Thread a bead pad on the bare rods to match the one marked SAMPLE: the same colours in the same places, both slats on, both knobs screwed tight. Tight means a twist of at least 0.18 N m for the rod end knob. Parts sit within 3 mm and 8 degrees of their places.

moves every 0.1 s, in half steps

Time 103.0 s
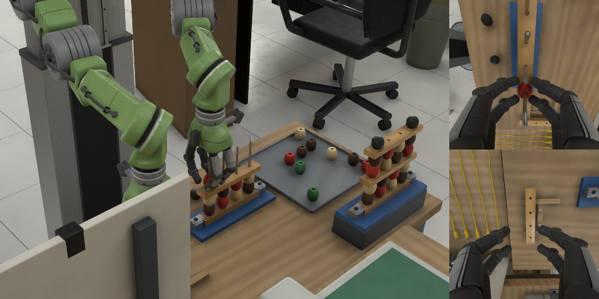C534 R470719500500600500573500568045t518470647i518531646m482531646r482469646e428654565 L496720552500600500568500427019t518518647i518483647m482483646r482517647e484660628

Lt500502500
hold
Lm500499500
hold
L501496504
L501490504
L500478502
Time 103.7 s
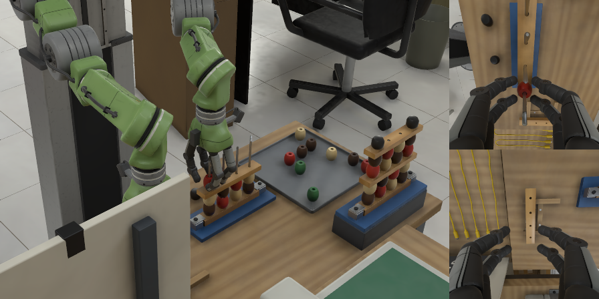C534 R470719500500600500573500568045t518470647i518531646m482531646r482469646e428654565 L496719552500600500568500427022t518519647i518481647m482481647r482519647e484660628

L498456502
L498428502
L512416512
L534422531
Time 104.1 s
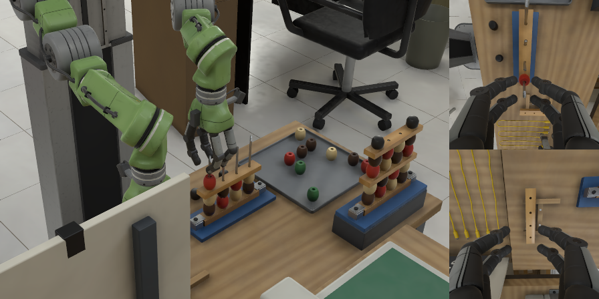C534 R470719500500600500573500568045t518470647i518531646m482531646r482469646e428654565 L497706553500600500568500427022t518519647i518481647m482481647r482519647e484656628

L555444549500498500500
L574474564502496500500
L584496573502494502500
L586504576502494502500
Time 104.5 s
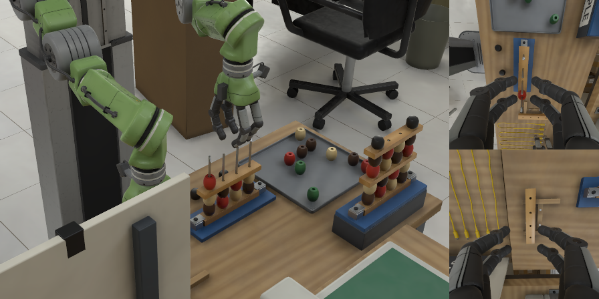C534 R470719500500600500573500568045t518470647i518531646m482531646r482469646e428654565 L512699565500600500570500429022t518519647i518481647m482481647r482519647e488655636

L586510576502494500500
L584520573500494498500
L579534571500494498500
L577542570502494500500
